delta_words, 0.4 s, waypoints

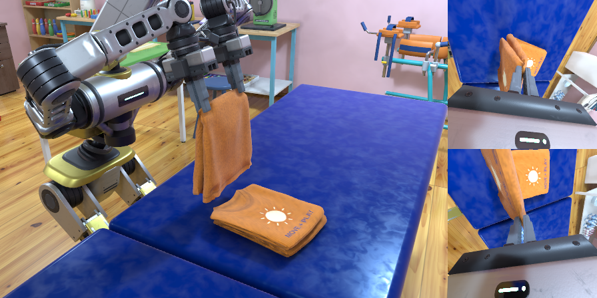R -51 307 864, 27 95 -16, 82 -31 -49, 6. L 33 308 1004, 27 95 -16, 82 -31 -49, 6. Base. Camera 615, -1 43 90, 100 1 0

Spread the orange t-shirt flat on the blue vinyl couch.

R left 1 open 1 L away 1 close 1 B484500454
